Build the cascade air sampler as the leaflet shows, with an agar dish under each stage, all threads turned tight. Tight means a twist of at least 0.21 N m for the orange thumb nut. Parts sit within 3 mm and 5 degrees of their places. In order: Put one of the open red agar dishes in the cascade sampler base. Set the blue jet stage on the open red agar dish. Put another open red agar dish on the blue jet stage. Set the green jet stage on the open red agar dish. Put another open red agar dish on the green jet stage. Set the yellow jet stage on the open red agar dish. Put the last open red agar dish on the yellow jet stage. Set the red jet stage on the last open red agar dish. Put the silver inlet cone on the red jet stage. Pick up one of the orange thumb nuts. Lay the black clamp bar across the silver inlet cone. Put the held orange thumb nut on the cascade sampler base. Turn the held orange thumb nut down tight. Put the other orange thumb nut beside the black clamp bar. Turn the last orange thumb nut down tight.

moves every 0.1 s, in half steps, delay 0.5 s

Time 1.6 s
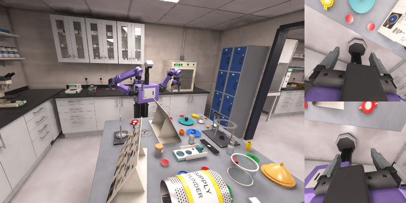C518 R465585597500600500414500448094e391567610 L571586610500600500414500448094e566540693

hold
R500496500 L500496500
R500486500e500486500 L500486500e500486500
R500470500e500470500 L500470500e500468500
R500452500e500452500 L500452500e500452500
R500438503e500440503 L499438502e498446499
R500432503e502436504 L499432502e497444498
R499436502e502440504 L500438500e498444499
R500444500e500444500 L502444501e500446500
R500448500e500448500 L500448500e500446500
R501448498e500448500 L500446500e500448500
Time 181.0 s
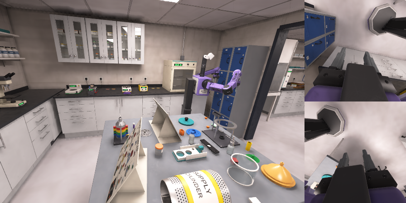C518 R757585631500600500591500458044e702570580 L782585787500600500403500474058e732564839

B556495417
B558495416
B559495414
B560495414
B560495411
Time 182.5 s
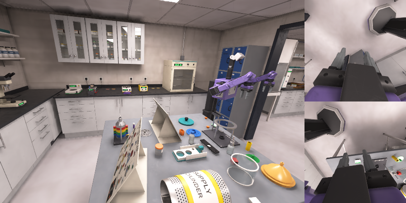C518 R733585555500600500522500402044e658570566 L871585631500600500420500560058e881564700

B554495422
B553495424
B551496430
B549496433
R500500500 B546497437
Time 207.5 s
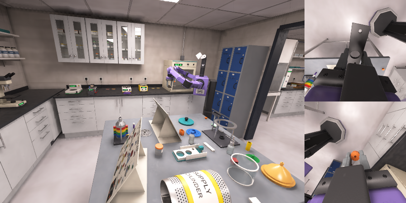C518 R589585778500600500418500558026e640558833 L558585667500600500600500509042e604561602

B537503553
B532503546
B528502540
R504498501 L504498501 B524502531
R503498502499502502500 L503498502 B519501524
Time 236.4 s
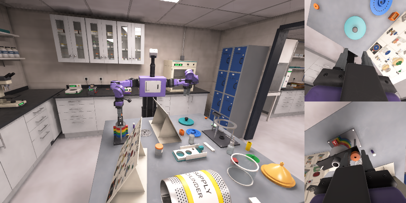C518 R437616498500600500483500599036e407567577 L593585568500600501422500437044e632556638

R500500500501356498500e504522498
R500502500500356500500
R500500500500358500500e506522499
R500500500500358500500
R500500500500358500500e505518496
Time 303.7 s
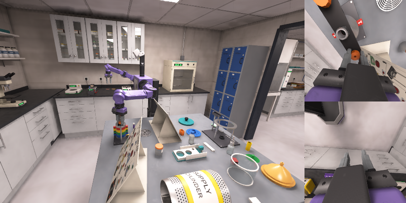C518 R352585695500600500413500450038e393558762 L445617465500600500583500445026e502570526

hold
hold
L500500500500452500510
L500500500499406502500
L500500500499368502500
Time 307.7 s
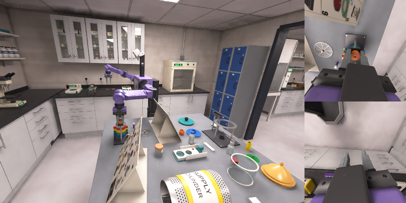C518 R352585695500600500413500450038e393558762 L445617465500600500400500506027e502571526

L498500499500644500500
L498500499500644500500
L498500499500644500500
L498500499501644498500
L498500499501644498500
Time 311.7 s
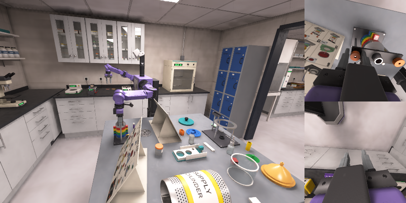C518 R351585695500600500413500450038e393558762 L445618465500600500457501590037e502571526

L500500500499358502500
L500500500499356502500
L500500500500356500500
L502500501500356500500
L502500501500372500500
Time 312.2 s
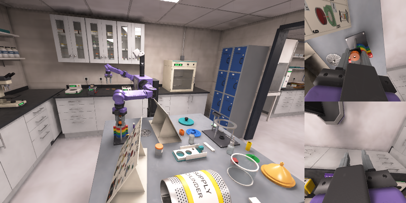C518 R351585695500600500413500450038e393558762 L445618465500600500400501508037e502570526

L500500500500450500500
L500500500500540500487
L500500500500608500500
L500500500500636500500
L498500499500644500500
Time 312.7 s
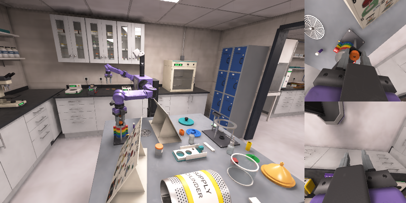C518 R351585695500600500413500450038e393558762 L445618465500600500442500419037e502570526

L498500499500644500500
L498500499500644500494
L498500499500644500500
L498500499500644500500
L498500499500640500500
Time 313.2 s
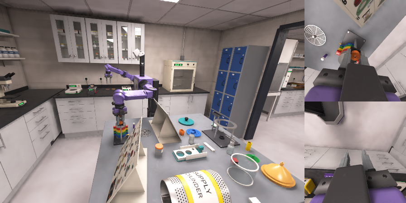C518 R352585695500600500413500450038e393558762 L445618465500600500407500464028e502571526

L498500499500614500500
L500500500500458500500
hold
hold
hold
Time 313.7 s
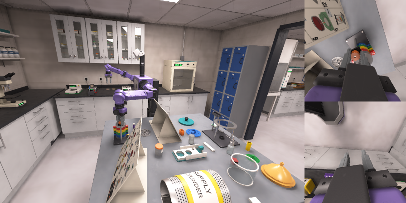C518 R352585695500600500413500450038e393558762 L445618465500600500422500562028e502571526

hold
L499500502500500500490
L499500502500500500500
hold
hold
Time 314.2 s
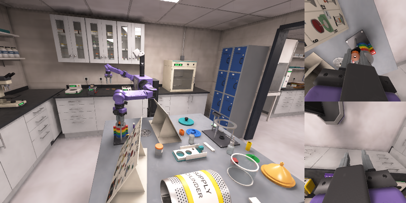C518 R352585695500600500413500450038e393558762 L445618465500600499412500547026e502571526

L499500502500504500500
L500500500500514500500
L500500500500522500500
L500500500500526500500
L500500500500528500500
L500500500500528500500
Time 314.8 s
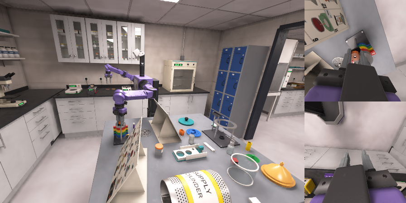C518 R352585695500600500413500450038e393558762 L445618465500600499412500547026e502571526

L500500500500524500500
hold
hold
hold
hold
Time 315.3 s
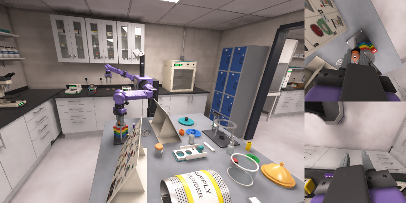C518 R351585695500600500413500450038e393558762 L445618465500600499422500562026e502571526

hold
L500500500500510500500
L500500500500518500500
L500500500500526500500
L500500500500528500500
L500500500500530500500
L500500500500528500500
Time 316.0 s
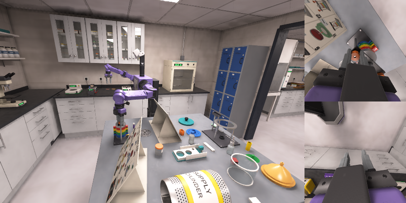C518 R351585695500600500413500450038e393558762 L445618465500600499426500567026e502571526

L500500500500520500500
hold
hold
hold
hold
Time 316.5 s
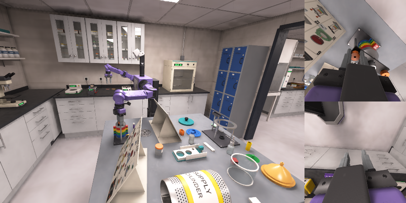C518 R351585695500600500413500450038e393558762 L445618465500600500439500579026e502571526

L500500500500508500500
L500500500500516500500
L500500500500524500500
L500500500500526500500
L502500501500526500500
L502500501500524500500
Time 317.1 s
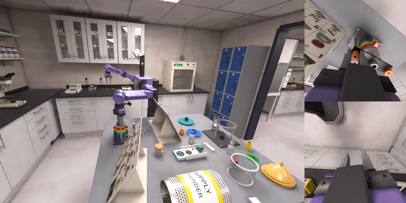C518 R351585695500600500413500450038e393558762 L445618465500600500444500583025e502571526

L502500501498518499500
hold
hold
hold
hold
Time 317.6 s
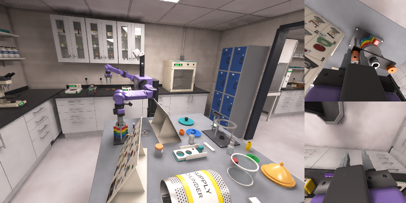C518 R351585695500600500413500450038e393558762 L445618465500600500457500590026e502571526

L500500500500502500513
hold
L500500500500502500500
hold
L500484500
L500452500
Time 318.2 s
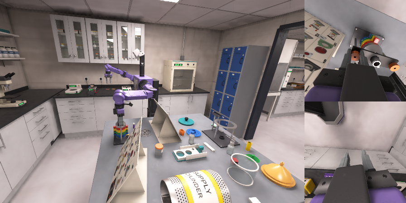C518 R351585695500600500413500450038e393558762 L445618465500600499462501592026e503571526

L495424514
L488412536
L479422567
L469442597
L462460619
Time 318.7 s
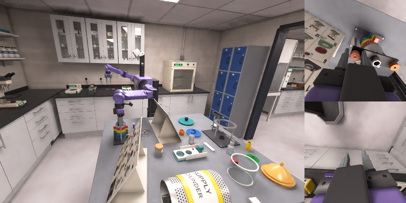C518 R351585695500600500413500450038e393558762 L445615465500600500463500593038e502571526

L459472632
L459474637
L457474638
L456474637
L456476637
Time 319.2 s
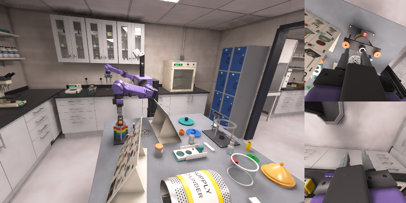C518 R351585695500600500413500450038e393558762 L440601479499600499463501593038e505573527

L457476638504500498500
L457476638
L457474638
L457474638
L457474638
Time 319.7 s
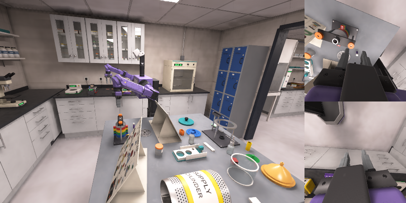C518 R351585695500600500413500450038e393558762 L431595507500600498463502593038e506573527

L457476638
L461478631e446434504
L465480619
L474484591
L484490553
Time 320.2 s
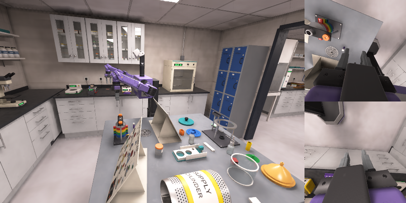C518 R351585695500600500413500450038e393558762 L421589535500600499463501593038e499563526

hold
hold
L500502500
hold
hold
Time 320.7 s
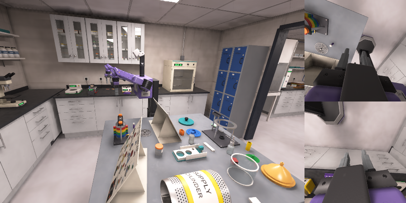C518 R351585695500600500413500450038e393558762 L414585557501600499463501593038e490551527

hold
hold
hold
hold
hold
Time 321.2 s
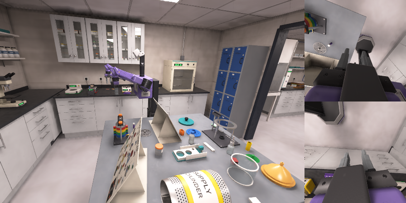C518 R351585695500600500413500450038e393558762 L414585558500600500463500593038e489551527

hold
hold
hold
hold
hold
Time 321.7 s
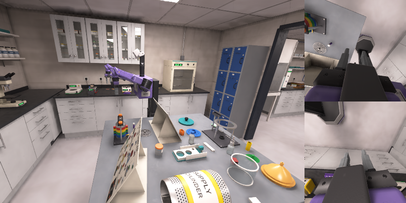C518 R351585695500600500413500450038e393558762 L414585558500600500463500593038e489551527

hold
hold
hold
hold
hold
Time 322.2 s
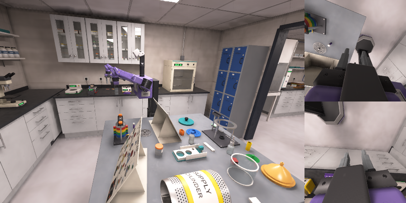C518 R351585695500600500413500450038e393558762 L414585558500600500463500593038e489551527

done
